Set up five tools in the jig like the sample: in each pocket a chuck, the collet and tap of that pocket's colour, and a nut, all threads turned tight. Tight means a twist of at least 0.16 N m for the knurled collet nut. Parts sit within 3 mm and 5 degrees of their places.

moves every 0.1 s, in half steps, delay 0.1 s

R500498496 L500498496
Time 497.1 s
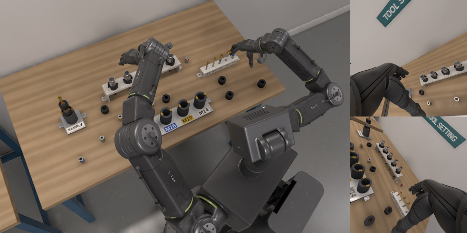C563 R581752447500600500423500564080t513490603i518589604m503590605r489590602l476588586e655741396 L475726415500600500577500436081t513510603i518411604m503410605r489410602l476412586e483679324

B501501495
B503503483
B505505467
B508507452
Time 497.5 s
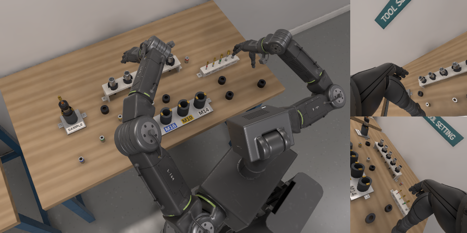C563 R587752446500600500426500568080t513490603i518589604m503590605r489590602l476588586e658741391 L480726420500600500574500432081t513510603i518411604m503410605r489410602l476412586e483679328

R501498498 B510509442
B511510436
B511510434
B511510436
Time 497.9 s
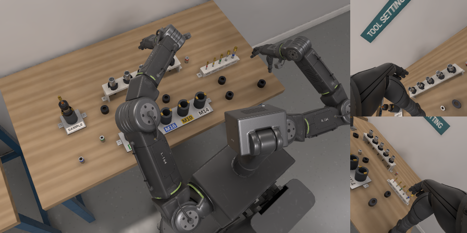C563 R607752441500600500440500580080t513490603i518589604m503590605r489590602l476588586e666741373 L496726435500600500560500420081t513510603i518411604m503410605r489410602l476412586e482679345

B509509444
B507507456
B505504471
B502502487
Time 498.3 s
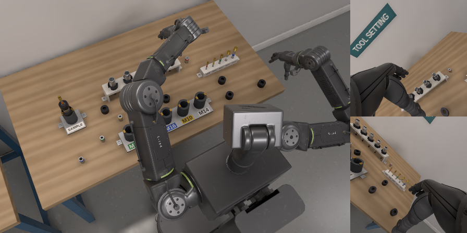C563 R621752434500600500452500588080t513490603i518589604m503590605r489590602l476588586e670741359 L511726444500600500548500412081t513510603i518411604m503410605r489410602l476412586e484679356

hold
hold
B500500500
Lr500501500
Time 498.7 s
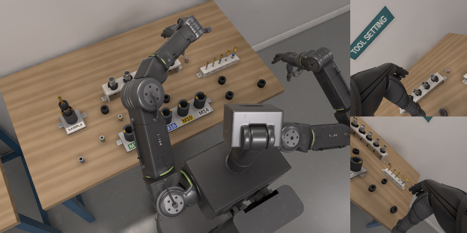C563 R621752434500600500453500588080t513490603i518589604m503590605r489590602l476588586e670741359 L511726444500600500548500412081t513510603i518411604m503410605r489410602l476412586e484679356

Li501500500r500515501l500505502
Li502500500m501500500r500540492l502528506
Lm502500500r502553468l506550491
Lr502539454l506548467
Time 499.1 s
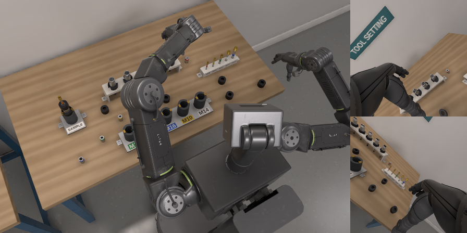C563 R621752434500600500453500588080t513490603i518589604m503590605r489590602l476588586e670741359 L511726444500600500548500412081t513510603i519411604m504410605r490450593l480441591e484679356

Ll502526462
Ll501506475
Ll501499490
hold
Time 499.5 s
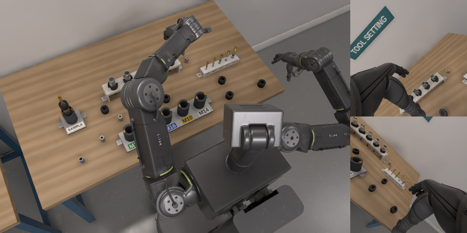C563 R621752434500600500453500588080t513490603i518589604m503590605r489590602l476588586e670741359 L511726444500600500548500412081t513511603i520411604m505410605r491467557l482468553e484679356

Rr500499500 Lr500499499
Ri501500500r500485501l500495502 Ll500500499
Ri502500500m501500500r501459492l503472506
Rm502500500r502447467l506450491
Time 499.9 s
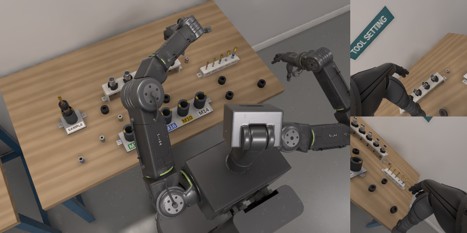C563 R621752434500600500453500588080t513490603i519589604m504590605r490572603l477579589e670741359 L511726444500600500548500412081t513511603i520411604m505410605r491466556l482468551e484679356

Rr502462457l506452467
Rr501485466l501474462
Rr501498485l501494475
Rr500499494l501501490
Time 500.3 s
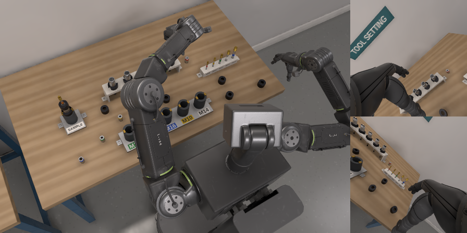C563 R621752434500600500453500588080t513489603i520589604m505590605r491534560l481532554e670741359 L511726444500600500548500412081t513511603i520411604m505410605r491466556l482468551e484679356

Rr500500496l501500496 L497498496t500498501i500505501m500502500
L476496499500506500500t500493501i500511501m500508500
L447494502500514500500t500489501i500514501m500512500e455518495
L411498507500524500500t500488501i500512500m500512500e426532491
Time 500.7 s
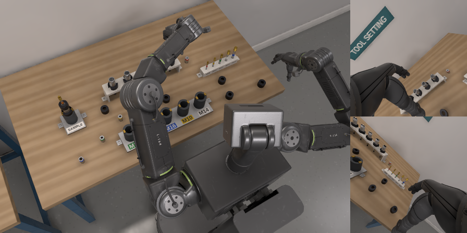C563 R621752434500600500453500588080t513489603i520589604m505590605r492534556l482532551e670741359 L509726444500600499545500411072t513504604i520422606m505418605r491466556l482468551e482680356

L384504508500532500500t500488500i500510500m500512500
L368516512500536500500t500489500i500504500m500510500
L364526512500538500500t500496500i500504500m500505500
L368542512502538501500t500497500i500501500m500501500
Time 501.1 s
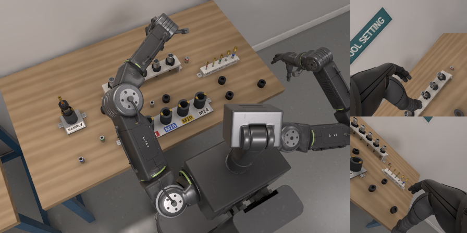C563 R621752434500600500453500588080t513489603i520589604m505590605r492534556l482532551e670741359 L489728447500600499527499404048t513491605i520430606m505430605r491466556l482468551e467687354

L376556511503538499500t500487499i500508499m500506499r500500498l501499498
L385576509502538501500t499500500i500501500m500501500r501500500l500500499e440572490
L395590507502538501500t500490499i500505500m500507499r500500499l500500499e451576495
L411606507502538501500t500505500i500497500m500498500r500500501l500500501e462582501
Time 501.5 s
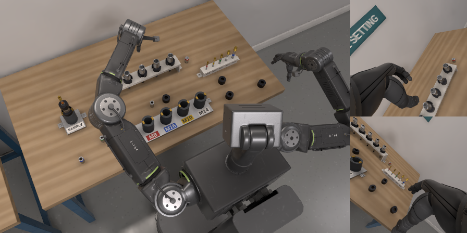C563 R621752434500600500453500588080t513489603i520589604m505590605r492534556l482532551e670741359 L470739449500600499506499400040t512486605i520434605m505433605r492466555l482467549e456698352

L428616504500540500500t500503500e472590506
L445626501500540500500e481596511
L460630500502538501500e489594512
L474618498502532501500e497586514
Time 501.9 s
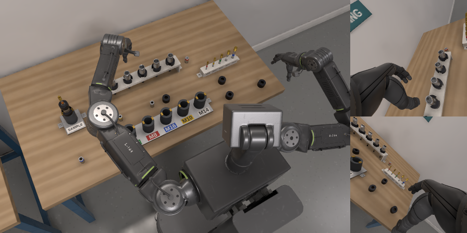C563 R621752434500600500453500588080t513489603i520589604m505590605r492534556l482532551e670741359 L460759450500600499483499401044t512489605i520432605m505432605r492466556l482467550e452713353

L486600497502526501500e504566509
L493572496
L497546496
L500524496500504500500
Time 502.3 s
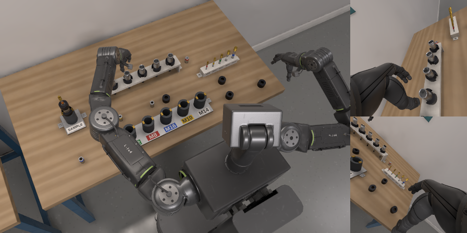C563 R621752434500600500453500588080t513489603i520589604m505590605r492534556l482532551e670742359 L458772450500600500472500404044t512489605i520432605m505432605r492466556l482467550e452722354

L502512496
hold
hold
L499500497
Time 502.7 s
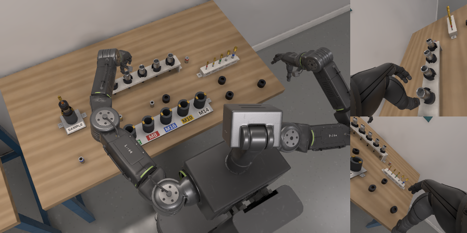C563 R621752434500600500453500588080t513489603i520589604m505590605r492534556l482532551e670742359 L458774450500600500471499404044t512489605i520432605m505432605r492466556l482467550e453723354

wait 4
L500498496
L501496494
L499496493
hold
hold
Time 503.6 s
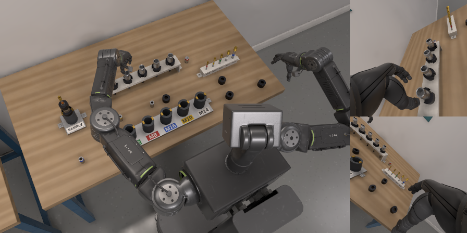C563 R621752434500600500453500588080t513489603i520589604m505590605r492534556l482532551e670742359 L458774450500600500471499404044t512489605i520432605m505432605r492466556l482467550e452723354

hold
L500520500t500497500i500502500m500502500
L500542500t500494500i500505500m500504500
L499568502m500504500
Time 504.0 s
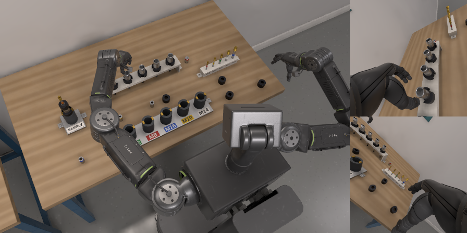C563 R621752434500600500453500588080t513489603i520589604m505590605r492534556l482532551e670742359 L458777450500600500471500404040t512487605i520434605m505433605r492466556l482467550e453724355

L500580500t500495500i500505500m500504500
L500576500t500496500i500504500m500504500
L499564497t500496500i500504500m500504500
L500544496t500496500i500504500m500504500
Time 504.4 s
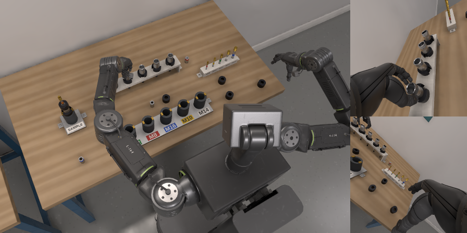C563 R621752434500600500453500588080t513489603i520589604m505590605r492534556l482532551e670742359 L458789451500600499471499404029t513481605i520440605m505438605r492466556l482467550e455732356

L500526496t500496500i500504500m500504500
L500512496t500495500i500504500m500504500
Lt500500499i500504500m500504500
Lt500501500i500499500m500504501
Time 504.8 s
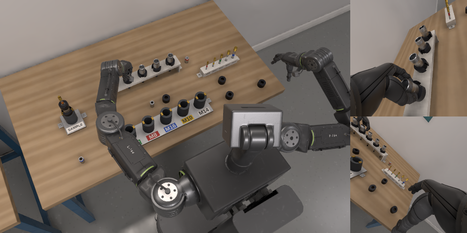C563 R621752434500600500453500588080t513489603i520589604m505590605r492534556l482532551e670742359 L458792450500600500471500404023t512479605i520443605m505443605r492466556l482467550e456734356

Lt500498500i500501500m500499501
Lt501487498i500505499m500503499r500500499l500500499
Lt502480494i499509497m500507496r500500497l501500498
Lt502483495i499508498
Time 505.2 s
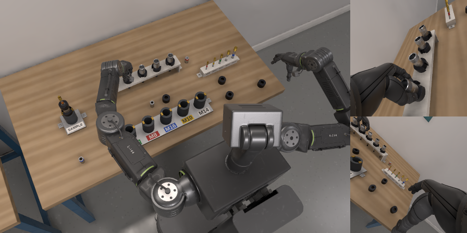C563 R621752434500600500453500588080t513489603i520589604m505590605r492534556l482532551e670742359 L458793450500600499471499404021t512477605i520444605m505444605r492466555l482467549e456734356

Lt502482494i498509497m500508496l501500498
Lr500500498l501500498
Lr500500498
Lm499508497r500500498l500500498
R497502496499500502500
R496506495497500505500 Lr500500498l500500498
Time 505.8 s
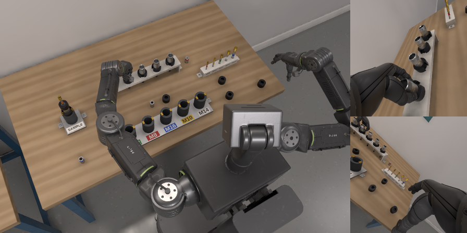C563 R621752434500600500453500588080t513489603i520589604m505590605r492534556l482532551e670742359 L458793450500600499471499404020t512477604i519444605m505444604r492466551l482467546e456734356

R494512495495500511500e495518502
R488518494494500517500e490532502
R482526495491498522500e487542504 Lt502481493i499510497r500499498l500499499
R474532498489498526500e483550507
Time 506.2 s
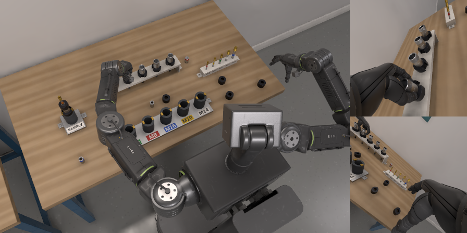C563 R619755433492600496452500588080t513489603i520589604m505590605r492534556l482532551e669746358 L458793450500600499471499404020t512477604i519444605m504444604r492466549l482467545e456734356

R465540502486498531500e476560512 Lt502480493l500499499
R456548511485498537500e469568518 Li499511497r500499499l500499499
R444556521483498543500e460576525 Lt502479493m500509497
R429564529481496546500e451580535 Ll500499499
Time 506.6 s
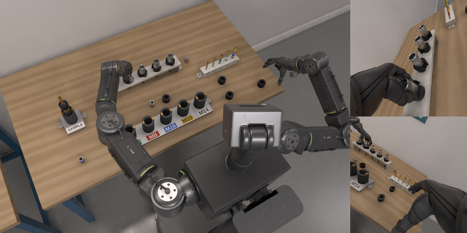C563 R612762435473595488452498587080t513489603i520589604m505590605r492534556l482532551e664756361 L458793450500600500471499404020t512477604i520444605m504444605r492465548l482465543e456734356

R409566534480494548500e441582546 Lt502478492r499499499
R383566540479490550500e428582558 Lt502477492i498512497
R357560539477486549500e415578569
R331552537478480547500e403572581 Li498512496
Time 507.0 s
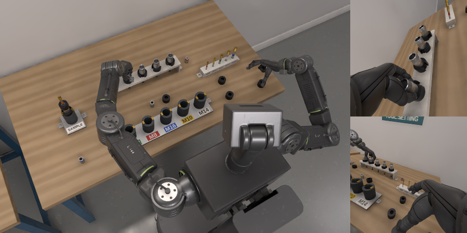C563 R595773441449582474448495585080t513489603i520589604m505590605r492534556l482532551e654769369 L458793450500600500471499404020t512477604i520444605m504444605r491464547l482465543e456734356

R305538531480474544500e390560592
R283524522483468538500e380546600 Lt502476491m500510496
R266510511485464530500e371526607
R259502501490464520500e367506612 Lt502475490i499513496
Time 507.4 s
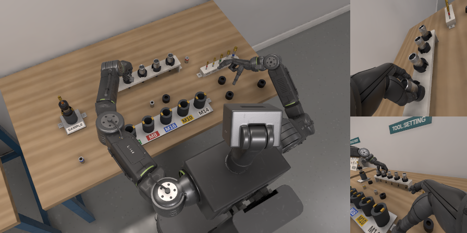C563 R561778445439565455435492576080t513489603i520589604m505590605r492534556l482532551e636777385 L458793451500600500471499404019t512477604i520445605m504444605r491464547l482465543e456734356

R262496491493464510500e365484611
R271494482500466500500e367464607
R284492475507468490500e370444602
R302494474516470481500e376426594
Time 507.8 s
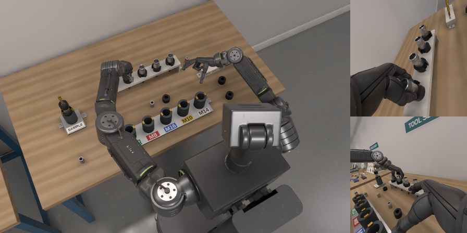C563 R523778443449562441421492561080t513489603i520589604m505590605r492534556l482532551e614773403 L458793451500600500471500404019t512476604i521445605m505444605r491464547l482465543e455734356

R328494477523474476500e382410586
R354496487531478471500e390396574
R383496501537484467500e401388562
R410494519542490465500e409384550
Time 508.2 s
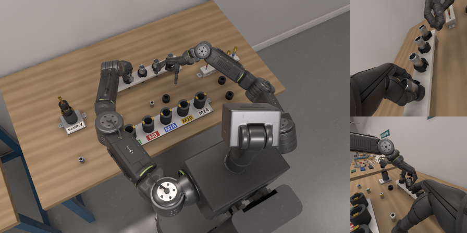C563 R498778441468576444412497547080t513489603i520589604m505590605r492534556l482532551e596758416 L458793451500600500471500404019t512476604i521445605m505444605r491464547l482465543e455734356

R434488538547496465500e420382538
R455482553549500466500e430384527
R471472566549504469500e440390517
R487464574549506473500e450398510
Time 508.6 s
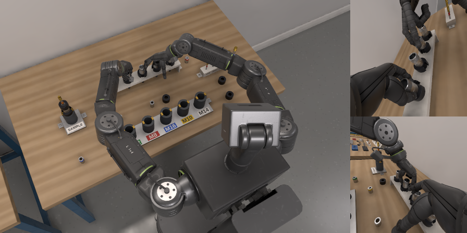C563 R489777448485592465411503546080t513489603i520589604m505590605r492534556l482532551e584740421 L458793450500600500471500404019t512476604i521445605m505444605r491464547l482465543e455734356

R499456578548508477500e460406504
R507452575544508480500e466414501
R512452569538508483500e471428496 Lt503475490i497514495
R513454558531508487500e475446496
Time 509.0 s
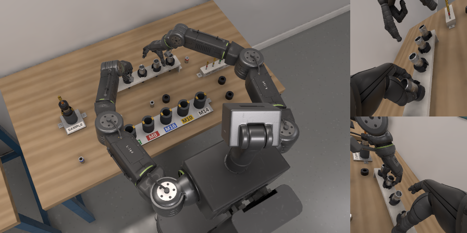C563 R489770462496599489413502550080t513489603i520589604m505590605r492534556l482532551e579725422 L458793450500600500471500404019t512476604i521445605m505444605r491464547l482465543e455734356

R511462544523506489500e481458493
R509474527516504495500
R505486512509502496500
R503492504
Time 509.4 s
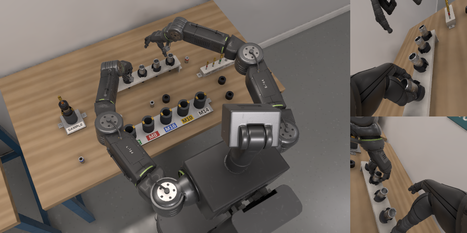C563 R491766468500600499415500552080t513489603i520589604m505590605r492534556l482532551e577719421 L458793450500600500471500404019t512476604i520445605m505444605r491464547l482465543e455734356

hold
hold
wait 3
R503498495
hold
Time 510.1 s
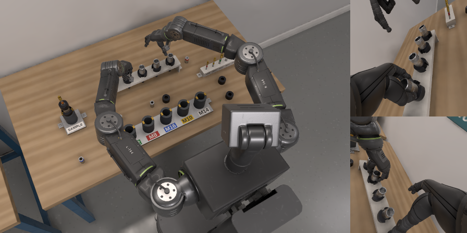C563 R491765468500600500415500552080t513489603i520589604m505590605r492534556l482532551e577719421 L458793450500600500471500404019t512476604i520445605m505444605r491464547l482465543e455734356

R503496495
hold
hold
hold
R502502496t500502501i500495501m500498500 L502470496e502482501
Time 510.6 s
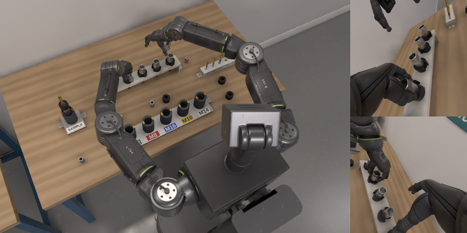C563 R491765468500600500415500552080t513489603i520589604m505590605r492534556l482532551e578719421 L458793450500600500471500404019t512476604i520445605m505444605r491464547l482465543e455734356

R502508496t500507501i500490501m500492500 L502438496e496466500
R502512496t500511501i500486501m500488500 L502398496e491442500
R503514495t500512501i500488500m500488500 L505370491500498500500
R503516495t500512500i500489500m500488500 L514364469500488500500
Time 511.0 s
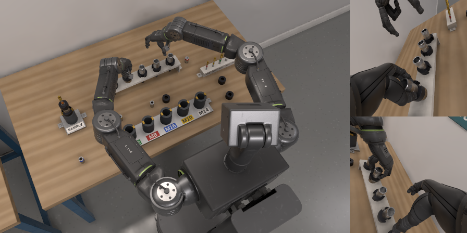C563 R491767469501600500415501552067t513498605i520577606m505580605r492534556l482532551e578719421 L458783451500600500471499404019t512476604i520445605m505444605r491464547l482465543e453726355

R503518495t500511500i500496500m500490500 L527378442500478500500
R503520495t500504500i500496500m500495500 L541406411500468500500e442402424
R503518495t500501500i500499500m500499500 L553436388501464498500e445406414
R503518495t500509499i500494499m500496499r500500499l500501499 L559458371501460498500e454418414
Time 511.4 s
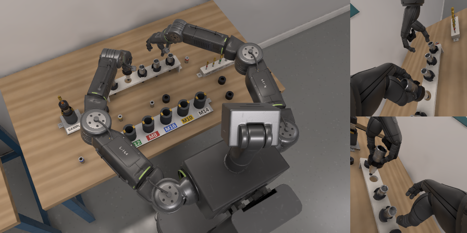C563 R491770468500600500415501552048t513508605i520569606m505570605r492534556l482532551e578721421 L462765442499600500483500401019t512476604i520445605m505444605r491464547l482465543e444710343

R502518496t500501500i500499500m500498500 L564474364499460497500e464432417
R502520496t500505500i500497500m500496500 L566484361499460497500e473446426
R502520496t500498500i500502500m500501500 L565490363499460497500e481458436
R504518497m500501500 L565496363498460499500e484470447
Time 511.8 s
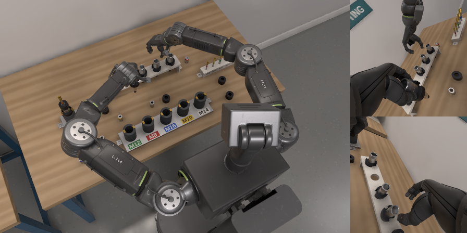C563 R491773468501600500415501552041t513512605i520566605m505567605r492534555l482533550e577723421 L472762421500600500506501400019t512476604i520445605m505444605r491464547l482465543e438700330

R504518497 L563502368498460499500e490478461
R504514497 L553510388500466500500e494490477
R502512496t500499500 L542520414500472500500e498498495
R501508498 L527524447e500506504
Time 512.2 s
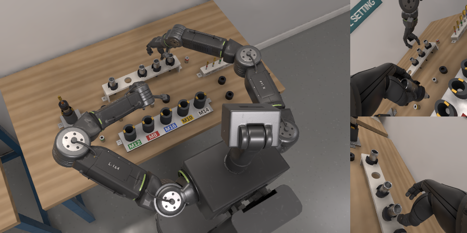C563 R491776468501600500415501552044t513511604i520568605m505568605r492533555l482533550e577724421 L481763401500600501526501404019t512476604i520445605m505444605r491464547l482465543e436698324

R501506498 L514524471e502510510
L505518489e504510511
hold
L504502497
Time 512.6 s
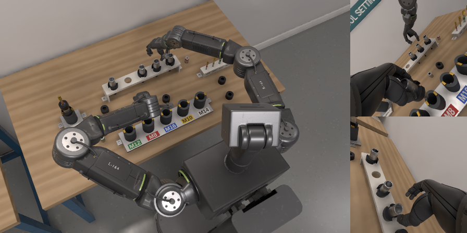C563 R491777468500600500415501552044t513511604i520568605m505568605r492533555l482533550e577725421 L483767396500600500532500405019t512476604i520445605m505444605r491464547l482465543e436699325

hold
hold
hold
hold
hold
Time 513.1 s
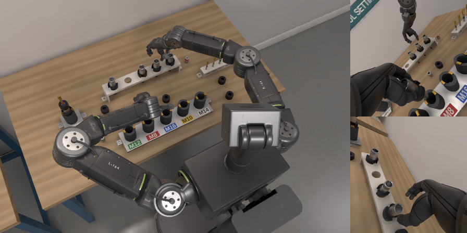C563 R491777468500600500415500552044t513511604i520568605m505568605r492533555l482533550e577724421 L483768396500600500532500405019t512476604i520445605m505444605r491464547l482465543e436699326

hold
hold
L504494497
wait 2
R502516496t500505500i500495500m500495500 L504504497
R502534496 L504514497500498500500t504475490i498515494
R502554496t500505500m500495500 L505536496
R501564498t500504500i500496500m500495500 L503552495m501510497
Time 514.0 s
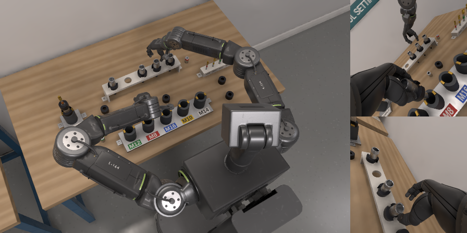C563 R491781468501600500415501552037t513514604i520564605m505564605r492533555l482533550e576727421 L484769396500600500532500405019t512476604i520445605m505444605r491464547l482465543e436701327

R501562498t500504500i500496500m500495500 L503566495502498501500e498540521
R502552496t500504500i500496500m500495500 L502572496e501544525
R502534496t500504500i500496500m500495500 L502568496e502542523
R503520495t500504500i500496500m500495500 L504556497e500538518
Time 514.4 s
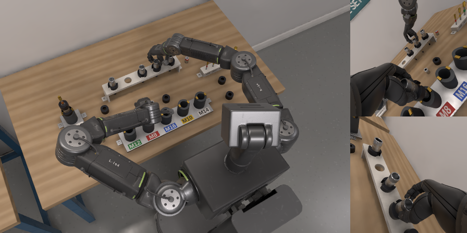C563 R491790468500600500415501552027t513518605i520559605m505558605r492533555l482533550e575732420 L484780396500600500533500406019t512476604i520445605m506444606r491464547l482465543e436708330

R504510497t500499500i500496500m500495500 L503542495e499530511
Ri500496500m500495500 L502530496e502522510
Ri500496500m500501500 L502520496e503514508
Ri500496500 L503512499e500510504
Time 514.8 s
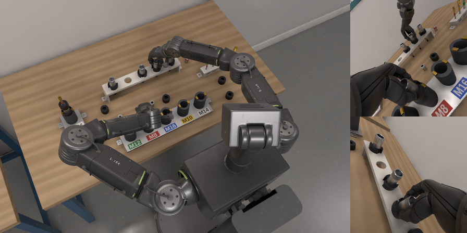C563 R491792468500600500415500552024t513518605i520555605m505554606r492533555l482533550e575733420 L484788396500600501533501406019t512476604i520445605m506444606r491464547l482465543e436712332

Rt500507499i500498500m500496499 L504506497e499506502
Rt501517496i499494498m500491497r500501498l500500499 Le501502503
Rt501517496m500491497r500500497l500500498
Rt501517495i499492497m500491496l501500498
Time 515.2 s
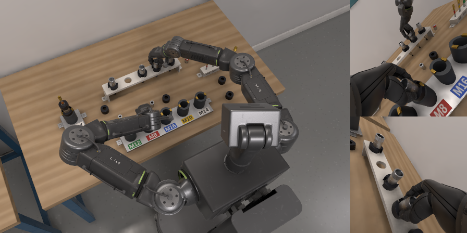C563 R491793468500600500415500552021t513520604i520554605m505554605r492534554l482533549e575733420 L484790396500600501533501406019t512476604i520445605m506444606r491464547l482465543e436713332

Rt501518495m499490496r500500498l501500498
Rr500500498l501500498
Rr500500498
Rt502518495r500500498l500500498
R504496497
Rr500500498l500500498
hold
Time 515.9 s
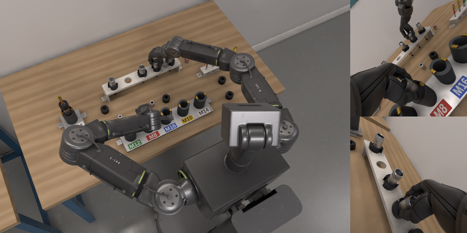C563 R491793468500600500415501552020t513521604i520553605m505553605r492534550l482533545e575733420 L484790396500600501533501406019t512476604i520444605m506444606r491464547l482465543e436713333

Lt505475490
hold
Rr500501499l500501499
R505496496
R505484496 L503498499t502487496i498508498m499505498
R504462497 Lt499500500i500501500m500501500
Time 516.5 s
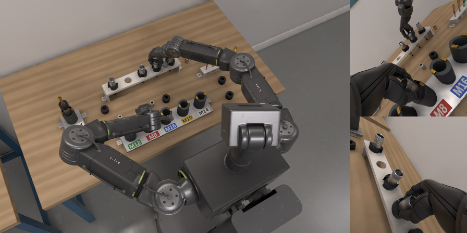C563 R491793468500600500415501552020t513521604i520553605m505554605r492534548l482534543e575733420 L484790396500600501533501406019t513476604i520444605m506444606r491464547l482465543e436713333

R504434497t501519494i498491497r500501499l500501500 Lt500501500i500499500m500499500
R502406496t501522493i498490497m500489495 L502496496t500501500i500498500m501498500
R504388493t502524492i498489496m500487494 L502484496t501501500i500498500m500497500
R508380488t502525491i498488496r499501500 L502462496t501502500i500497500m500497500
